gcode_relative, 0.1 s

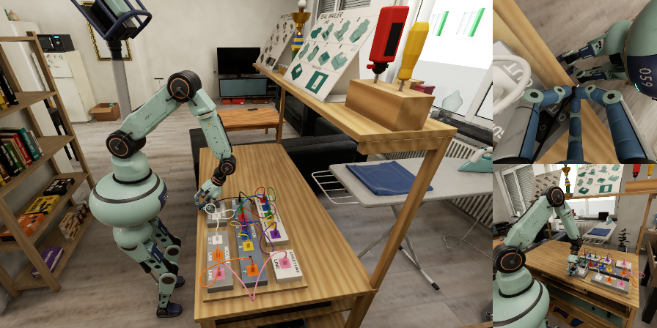R 284 -125 873, -51 2 -86, -40 88 25, 8, tips 0 -14 145, 8 5 143, -10 7 145. Base. Camera 358 -978 1580, 13 86 -50, 99 -15 0

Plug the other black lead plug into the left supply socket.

G91 G1 X-0.2 Y0.1 Z0.6 A0.0 B0.0 C0.0 S0.0
M100 (thumb) 0.0 1.6 -0.3
M100 (index) -1.7 -1.1 -0.7
M100 (middle) 1.9 -1.1 -0.8
